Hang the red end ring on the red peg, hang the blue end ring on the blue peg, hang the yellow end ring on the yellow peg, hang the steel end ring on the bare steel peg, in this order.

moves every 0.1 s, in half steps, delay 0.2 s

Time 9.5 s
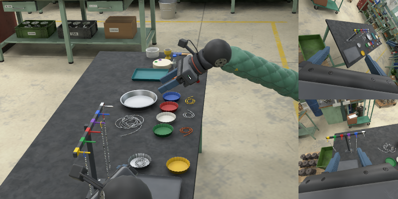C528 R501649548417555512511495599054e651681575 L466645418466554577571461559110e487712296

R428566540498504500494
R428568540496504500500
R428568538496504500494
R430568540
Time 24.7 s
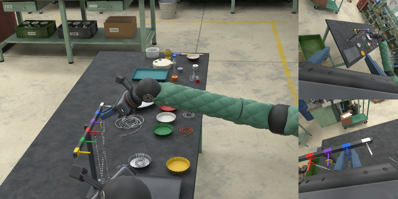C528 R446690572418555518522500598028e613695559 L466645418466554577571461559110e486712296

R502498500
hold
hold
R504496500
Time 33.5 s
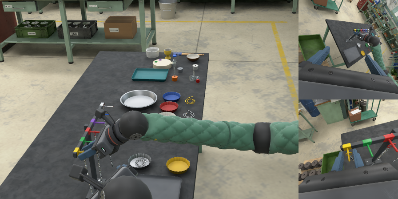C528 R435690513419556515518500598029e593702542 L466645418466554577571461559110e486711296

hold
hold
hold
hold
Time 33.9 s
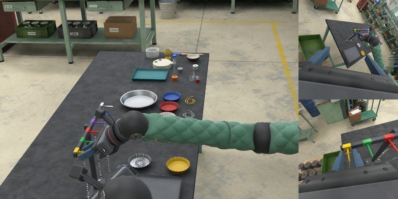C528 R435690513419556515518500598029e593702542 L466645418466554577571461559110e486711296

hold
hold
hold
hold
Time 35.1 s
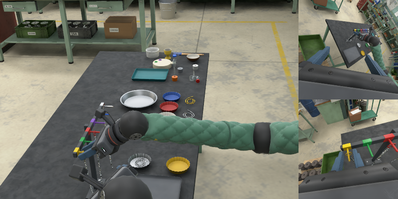C528 R435690513419556515518500598029e593702542 L466645418466554577571461559110e486711296

hold
hold
hold
hold
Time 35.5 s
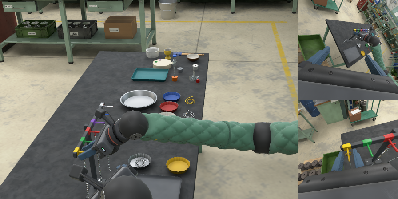C528 R435690513419556515518500598029e593702542 L466645418466554577571461559110e486711296

hold
hold
hold
hold
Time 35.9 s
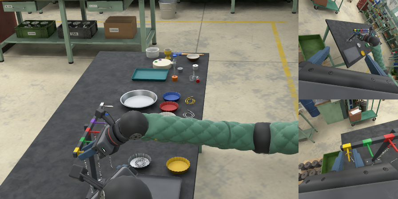C528 R435690513419556515518500598029e593702542 L466645418466554577571461559110e486711296

hold
hold
hold
hold
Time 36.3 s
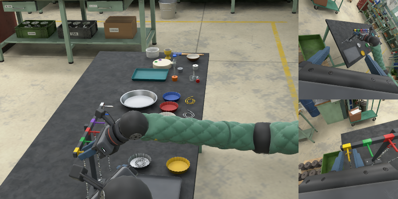C528 R435690513419556515518500598029e593702542 L466645418466554577571461559110e486711296

hold
hold
hold
hold
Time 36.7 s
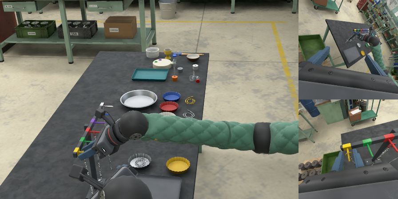C528 R435690513419556515518500598029e593702542 L466645418466554577571461559110e486711296

hold
hold
hold
hold
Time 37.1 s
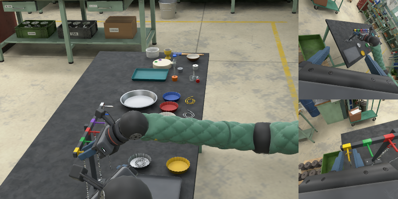C528 R435690513419556515518500598029e593702542 L466645418466554577571461559110e486711296

hold
R516496498
R532496495
R555498492
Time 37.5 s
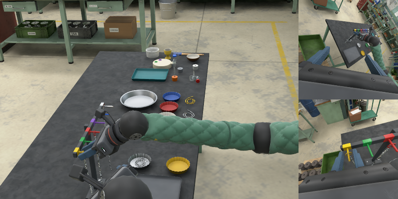C528 R435690513419556515518500598029e593702542 L466645418466554577571461559110e486711296

R576500494
R580508514500496498500
R573522541501492492500
R559536568501488488500
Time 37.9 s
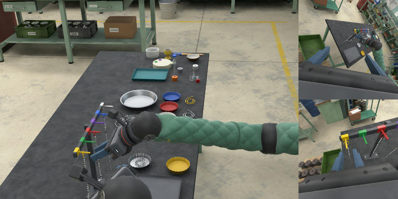C528 R445691512419556515518500598029e600706545 L466645418466554577571461559110e486711296

R549542583501486486500
R546544592500484484500
R546544592502484484500e555472540
R546542590503484486500
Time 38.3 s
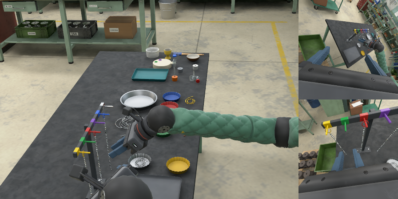C528 R459699526423563509509498600029e614705554 L466645418466554577571461559110e486711296

R548544591501484486500
R546544590500484484500
R546546594500484484500
R546544590501484486500
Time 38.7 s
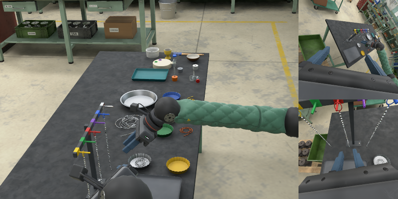C528 R468709545430571501497497600029e627700562 L466645418466554577571461559110e486712296

R548544591503486486500
R546542590502486484500
R546544592502484484500
R546544592502482484500
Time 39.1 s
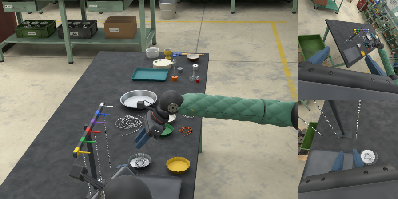C528 R477719564438578494486496599029e636696566 L466645418466554577571461559110e486712296

R544548590502484484500
R535560581500484484500
R521574568500484484500
R503582544501488488500
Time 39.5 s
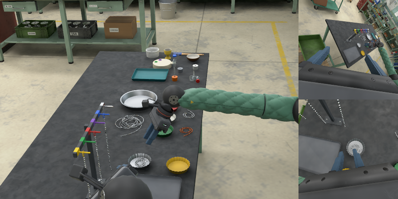C528 R486729584449585488474498596029e639693569 L466645418466554577571461559110e486712296

R488580521501492492500
R484560504
R488534497502498500500
R496514496
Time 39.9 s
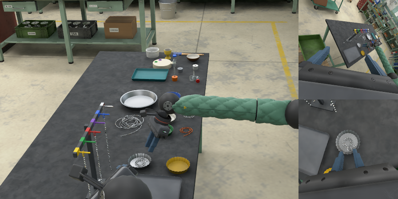C528 R485747591457589484465501594029e632695566 L466645418466554577571461559110e487712296

hold
hold
hold
hold
